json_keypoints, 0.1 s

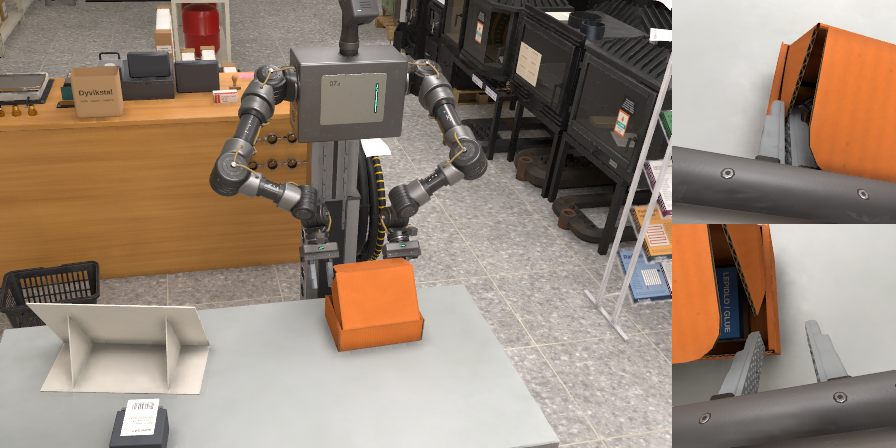R 526 -175 950, 61 1 -79, 12 -99 9, 40. L 557 83 949, 78 1 -63, 2 -100 1, 2. Base. Camera 2116 -560 2162, -83 22 -52, 23 97 4
{"right": {"points": [452.6, -175.7, 1044.7, 522.5, -145.1, 947.3, 529.9, -204.8, 952.6]}, "left": {"points": [463.3, 82.8, 1023.7, 557.1, 72.4, 948.7, 556.7, 94.6, 948.4]}, "base": [0.0, 0.0, 0.000]}

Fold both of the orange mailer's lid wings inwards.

{"right": {"points": [468.5, -198.2, 1074.5, 528.3, -165.9, 970.2, 531.8, -232.6, 973.0]}, "left": {"points": [463.2, 83.2, 1023.2, 557.1, 73.5, 948.5, 556.8, 93.5, 948.2]}, "base": [-0.1, 0.0, 0.000]}
